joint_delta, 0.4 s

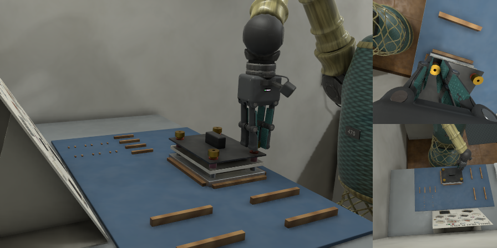R joints 149 -4 43 105 -23 -52 -46, 593 156 96, 0 0 -100, 98 20 0, 20. Torso joints 420. Base. Camera 991 931 342, -28 -93 -24, -96 28 3

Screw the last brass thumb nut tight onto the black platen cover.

R498499499501499504501495 B500500500
